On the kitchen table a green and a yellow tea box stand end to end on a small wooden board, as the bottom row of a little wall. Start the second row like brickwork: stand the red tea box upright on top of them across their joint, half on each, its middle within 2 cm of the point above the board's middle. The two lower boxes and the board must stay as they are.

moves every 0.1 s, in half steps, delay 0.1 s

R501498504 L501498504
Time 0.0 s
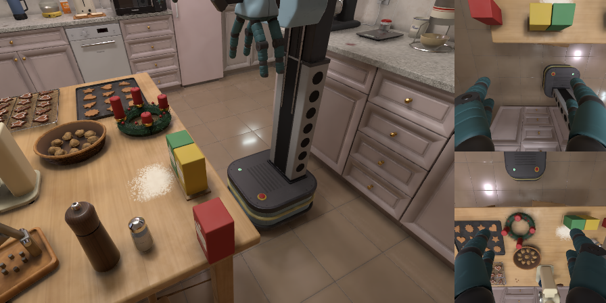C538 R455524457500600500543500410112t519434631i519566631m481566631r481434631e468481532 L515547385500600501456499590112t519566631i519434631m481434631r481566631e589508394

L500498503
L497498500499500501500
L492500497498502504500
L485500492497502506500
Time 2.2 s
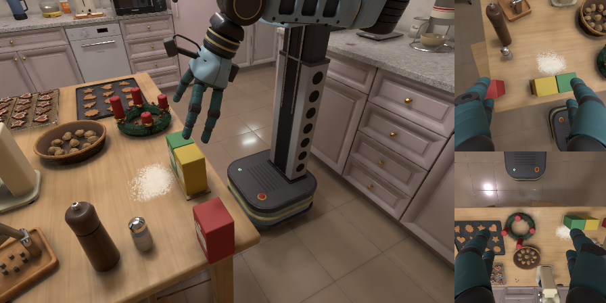C538 R455524457500600500544500410112t519434631i519566631m481566631r481434631e468482532 L481567358454588494473493596112t519566631i519434631m481434631r481566631e577525392

L545574424489484515500e525550515
L556572425489484512500e526546517
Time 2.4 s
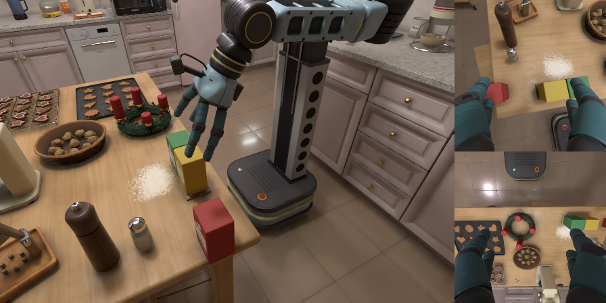C538 R455524457500600500543500410112t519434631i519566631m481566631r481434631e468482532 L483574351449585490470493595112t519566631i519434631m481434631r481566631e579531394

L563566430488484508500e527542518
L567560437488484505500e526536517
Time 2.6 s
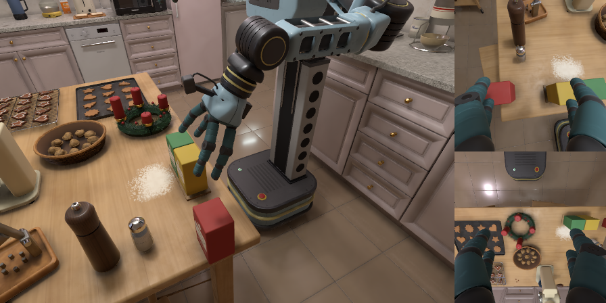C538 R455524457500600500544500410112t519434631i519566631m481566631r481434631e468482532 L486579346447584487467494594112t519566631i519434631m481434631r481566631e581533394

L565552447491484502500e523528514
L559542455493486501500e519522512
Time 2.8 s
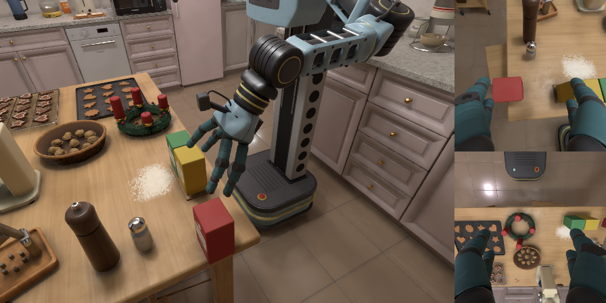C538 R455524456500600500543500410112t519434631i519566631m481566631r481434631e468482532 L491584340446582482463496593112t519566631i519434631m481434631r481566631e583536396

L550530466493490501500e517514509
L537520478494494500500e510512508
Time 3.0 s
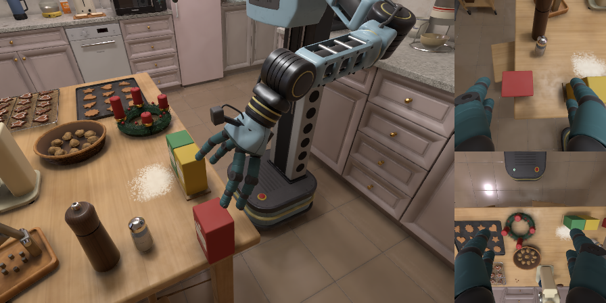C538 R455524457500600500543500410112t519434631i519566631m481566631r481434631e468482532 L496587336446581478459497591112t519566631i519434631m481434631r481566631e585537397

L522510488
hold
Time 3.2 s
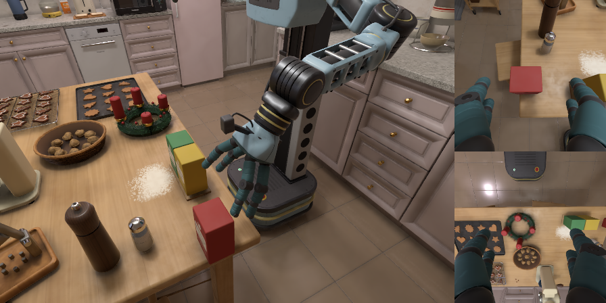C538 R455524456500600500543500410112t519434631i519566631m481566631r481434631e468482532 L499590333446581476458499591112t519566631i519434631m481434631r481566631e586538397

L504500502499498499500
hold
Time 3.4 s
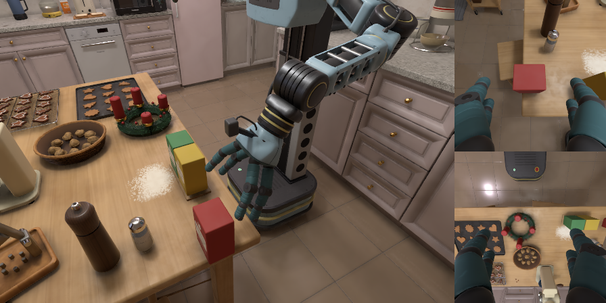C538 R455524457500600500543500410112t519434631i519566631m481566631r481434631e468482532 L500590333447581475457499590112t519566631i519434631m481434631r481566631e587538398

hold
hold
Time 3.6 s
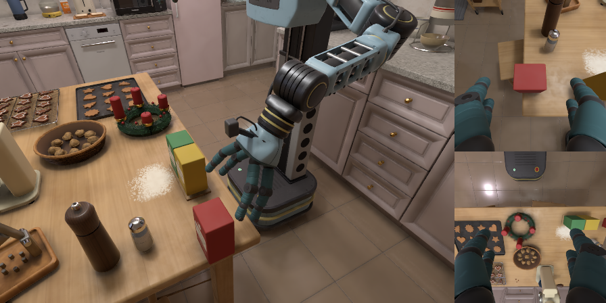C538 R455524457500600500543500410112t519434631i519566631m481566631r481434631e467482532 L500590333447581475457500590112t519566631i519434631m481434631r481566631e587538398

L496508501t500493500i500507500m500507500r500493500
L489522497t500488500i500512500m500512500r500488500
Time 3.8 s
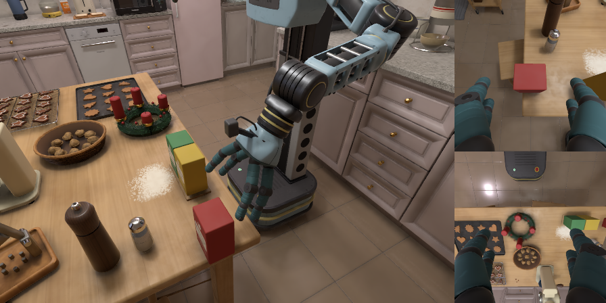C538 R455524457500600500543500410112t519434631i519566631m481566631r481434631e468482532 L500590333447581475457500590112t519566631i519434631m481434631r481566631e587538398

L478550490499498501500t500489500i500512500m500512500r500488500
L468570486t500498501i500505501m500505501r500495501
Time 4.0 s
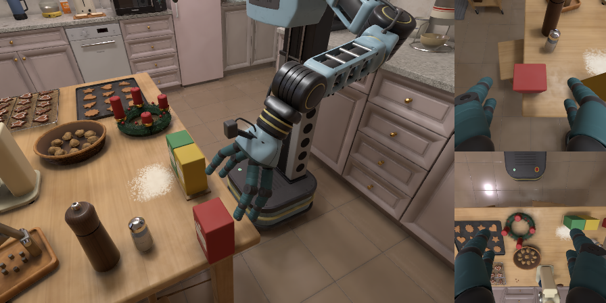C538 R455524457500600500543500410112t519434631i519566631m481566631r481434631e468482532 L500592332447581475457500590103t519559631i519440631m481440631r481560631e586539398

L462584485t500498500i500503500m500503500r500497500
L462582485t500497500i500503500m500503500r500497500
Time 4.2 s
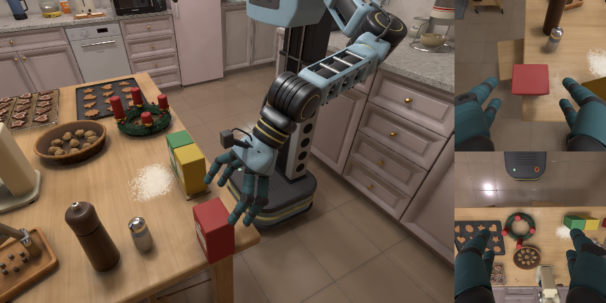C538 R455524457500600500543500410112t519434631i519566631m481566631r481434631e468482531 L498597331447581474456500590093t519555632i519445632m481445632r481555632e582543398

L469568490t500492500i500509501m500509501r500491501
L478548493t500499499i500500499m500500499r500500499
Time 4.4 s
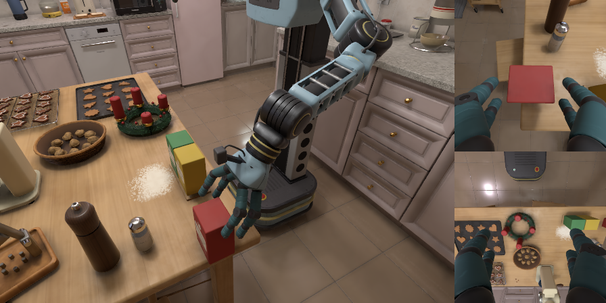C538 R455524456500600500543500410112t519434631i519566631m481566631r481434631e468482531 L495604329447581474456500590091t519554632i519447632m481447632r481553632e576547399

L489528499t500498500i500504500m500504500r500496500
Lt500503499i500497499m500497499r500503499
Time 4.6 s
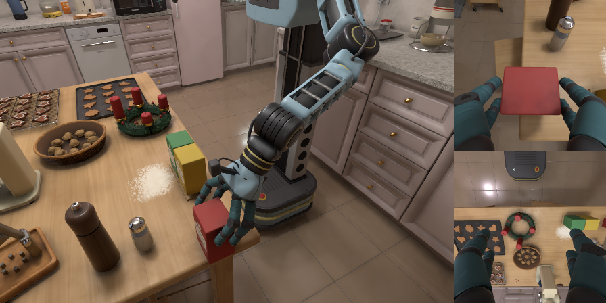C538 R455524456500600500543500410112t519434631i519566631m481566631r481434631e468482532 L492609328447581474456500590083t519550632i519450632m481450632r481550632e571549400

Lt500502500
hold
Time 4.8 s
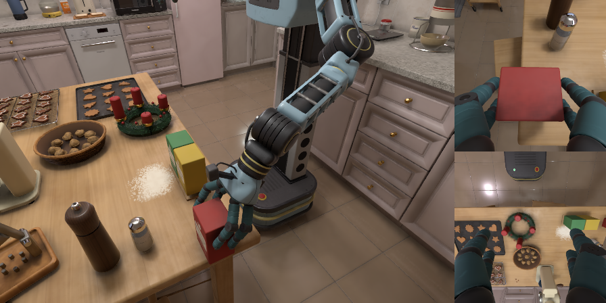C538 R455524457500600500543500410112t519434631i519566631m481566631r481434631e468482532 L492610328447581474456500590085t519551631i519450632m481450632r481550632e569549401

Li500498500m500498500r500502500
hold
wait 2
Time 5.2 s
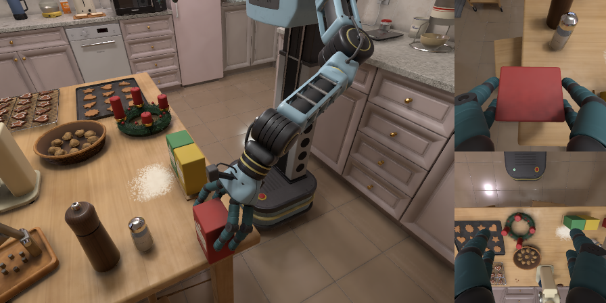C538 R455524457500600500543500410112t519434631i519566631m481566631r481434631e468482532 L492610328447581474456500590090t519553631i519447631m481447631r481553631e569549401

L503494506
hold
hold
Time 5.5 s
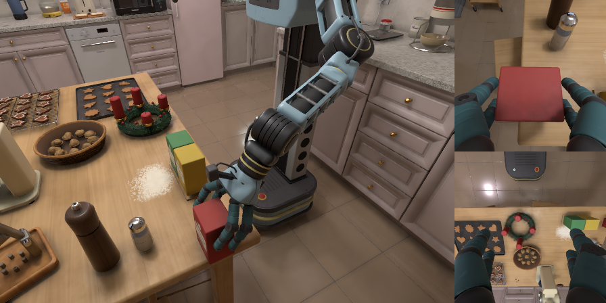C538 R455524457500600500543500410112t519434631i519566631m481566631r481434631e468482532 L492610328447581474456500590090t519553631i519447631m481447631r481553631e569549401

hold
hold
L499502501t500491500i500509500m500509500r500491500
